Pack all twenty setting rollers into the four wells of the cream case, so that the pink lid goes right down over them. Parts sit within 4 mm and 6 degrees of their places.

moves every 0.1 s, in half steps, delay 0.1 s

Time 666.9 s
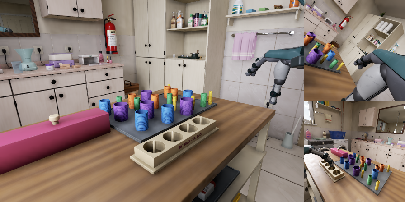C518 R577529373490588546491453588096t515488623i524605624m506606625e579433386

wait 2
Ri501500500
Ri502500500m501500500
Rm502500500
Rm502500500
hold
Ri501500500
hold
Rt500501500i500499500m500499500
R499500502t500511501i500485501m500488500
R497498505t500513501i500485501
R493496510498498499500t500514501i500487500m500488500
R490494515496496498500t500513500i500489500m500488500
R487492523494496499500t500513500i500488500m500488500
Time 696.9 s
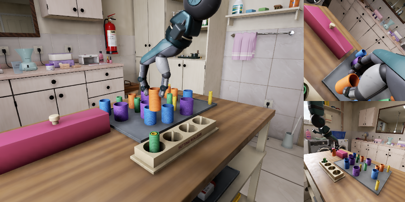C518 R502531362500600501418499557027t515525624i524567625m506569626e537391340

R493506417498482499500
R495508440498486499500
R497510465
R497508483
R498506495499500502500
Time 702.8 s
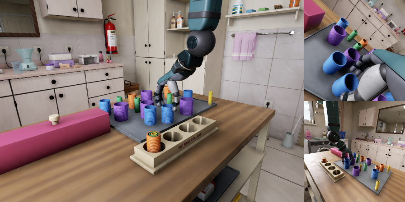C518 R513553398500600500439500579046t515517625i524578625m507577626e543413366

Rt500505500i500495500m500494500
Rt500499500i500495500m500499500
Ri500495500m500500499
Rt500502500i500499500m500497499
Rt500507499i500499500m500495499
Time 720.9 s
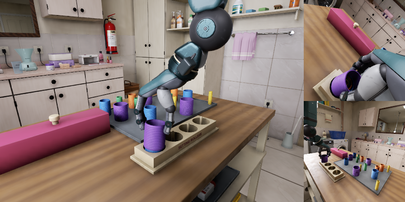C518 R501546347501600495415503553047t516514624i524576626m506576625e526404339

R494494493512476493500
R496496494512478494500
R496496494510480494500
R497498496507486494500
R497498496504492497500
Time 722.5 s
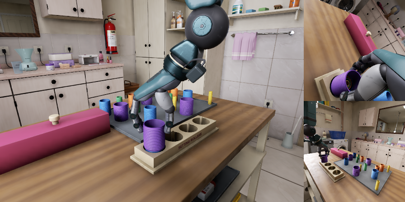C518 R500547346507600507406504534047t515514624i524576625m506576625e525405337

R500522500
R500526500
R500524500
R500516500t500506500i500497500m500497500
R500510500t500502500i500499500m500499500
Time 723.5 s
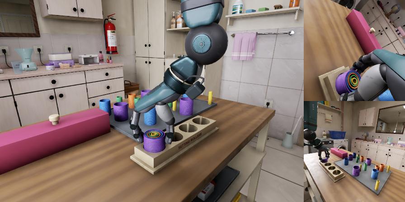C518 R500553346506600506406504534055t514510624i524580625m507580625e522411338

hold
hold
Rt500501500
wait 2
R500488500
R502474501t500506500i500494500m500494500
R503452504500502500500t500512500i500488500m500488500
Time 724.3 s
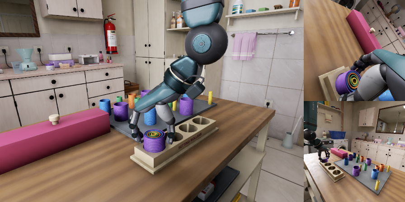C518 R500552346507600506406504534060t515509624i524584625m507585625e523409338

R508440511498504499500t500512500i500488500m500488500
R523448535498514499500t500511500i500488500m500488500
R541466562499524502500t500509500i500495500m500495500
R554486581499530502500t500503500i500496500m500495500
R560494593499534502500t500503500
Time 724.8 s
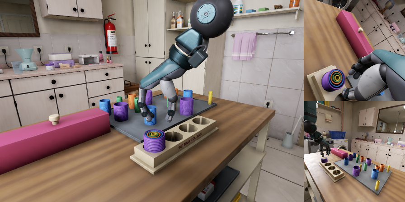C518 R506541355506600505411504545029t515525625i524568626m507569625e533399343

R564500594499534502500t500502499i499497499m499497499
R565500595499534502500t500500499i500499500m500499500
R567500596499534502500t500501500
R566500598499534502500
R567500596501532503500
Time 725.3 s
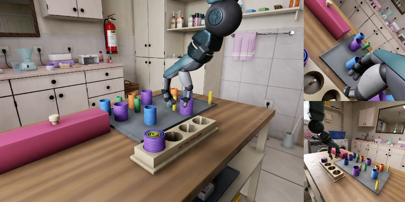C518 R522540378506600501429503570025t515526624i524566625m507566625e546399358

R567500596501532503500
R567500596501530503500
R567500596502530501500
R568498594502528501500
R568500594500526500500
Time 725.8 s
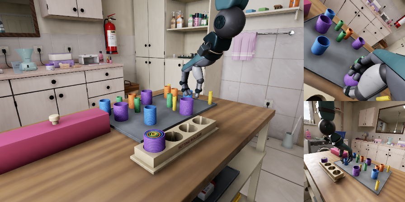C518 R537540402504600500451502587024t515527624i524566625m507566625e560400368

R568500594501526503500
R569500593501526503500
R569498593501524503500
R567498592502522501500
R565500591502520501500
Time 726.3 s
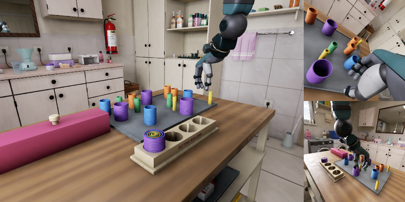C518 R553540426501600499472501596024t515527624i524566625m507566625e573404375

R562504585502518501500
R550510568502514501500
R535516548502510501500
R521516526502506501500
R509510509
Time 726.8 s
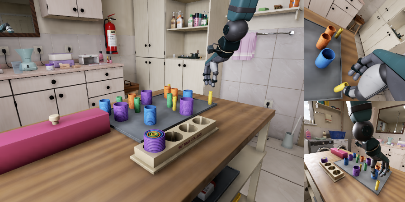C518 R565543443500600500484500599024t515527624i524566625m507566625e579410380

R504506502
hold
R500500500
hold
hold
hold
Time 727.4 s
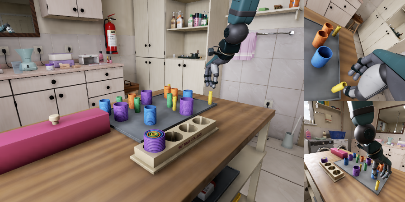C518 R566544444500600500485500599024t515527624i524566626m507566625e579411380

R500508500
R500518500
R500528500
R498534499
R499534497
R501530498t500505500i500495500m500494500
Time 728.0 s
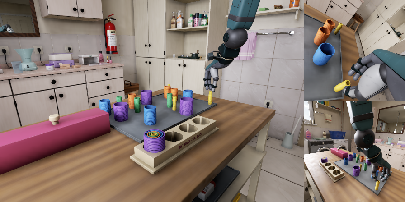C518 R566550444500600500485500599024t515527624i524566625m507566625e579417382

R502520501
R500512500i500494500m500494500
Rt500504500i500494500m500494500
Rt500504500i500494500m500494500
Rt500499500i500494500m499499500
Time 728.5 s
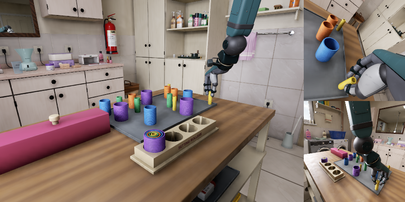C518 R566554444500600500485500599011t515532625i524559626m507558626e579419383

Rt500502499i499498499m499498499
Rt500507498i499498499m499496498
Rt501508498
hold
R500490500i499497499
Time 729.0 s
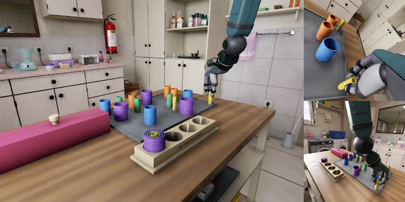C518 R566554444500600500485500599008t515533624i524557626m506557626e579419383

R500478500
R499456497t500505499
R496436494
R487426481500496500500
R474430461498494499500
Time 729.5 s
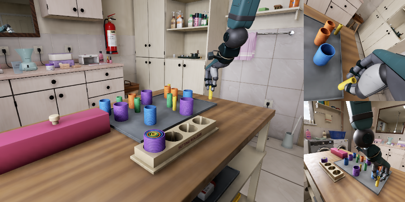C518 R565543443500600501484499599008t515533624i524557626m506557626e579408379

R460446439498490499500t501507499
R450464423500486500500t501507498
R445480412500484500500t501508497i499496498m500496498
R440492407498482499500
R439500405498480499500t501507498
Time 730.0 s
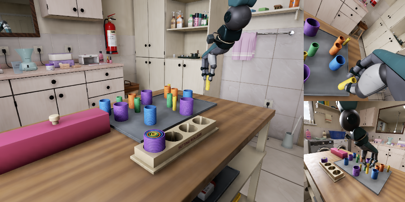C518 R554533425500600501473499596008t515534624i524557625m506556625e572396370

R437500404500480500500
R436500403499478502500
R436500403497478501500
R436502403497476501500
R436502401498474499500
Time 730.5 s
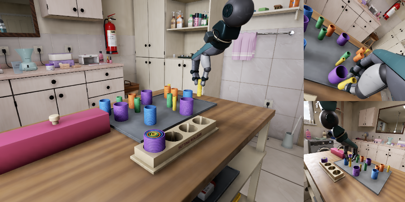C518 R539532400500600500455500590008t515534624i523556625m506556625e560393362

R436502401500472500500
R434500402499472502500
R434500402499470502500
R436502401498468499500
R439504405498470499500
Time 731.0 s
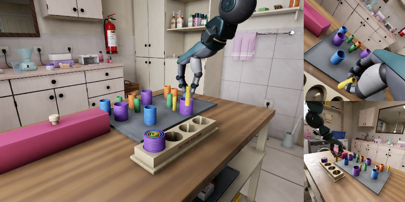C518 R524532375500600501434500575008t515534624i523556625m506556625e547392352

R444508413499472502500
R456516435499478502500
R469522454499486502500
R483520476
R492512489
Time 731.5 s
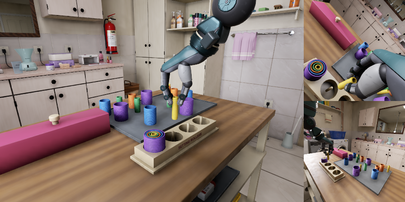C518 R514536359500600500421500561008t515534624i523556625m506556625e537396345

R497506496500498500500
R498502499
hold
hold
R500510500501498498500
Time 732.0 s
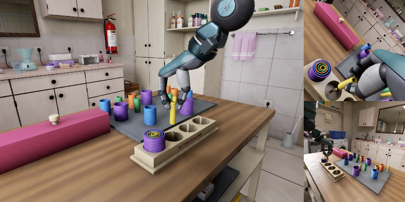C518 R513537358500600500420500561008t515534624i523556625m506556625e536396345

R500520500502496496500
R498526499504494497500
R498528499504494497500
R500528500
R500528500
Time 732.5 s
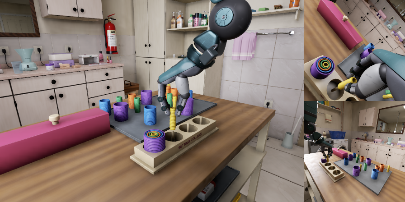C518 R513543358502600502418501557008t515534624i523556625m506556625e533403348

R500536500
R500544500t500508498
R500540500i500497500
R500526500t500506498i500498499m500497499
R500512500t500502500i500499500m500499500
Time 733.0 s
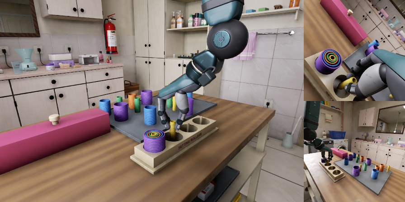C518 R513552358502600502418501557008t515534624i524557626m506556625e529412350

R500506500t500498500i499501500m500501500
R500502500t500496500i500503500m500503500
Rt500495500i500505500m500505500
Rt500493500i500509500m500510500
Rt500497500i500507500m500507500
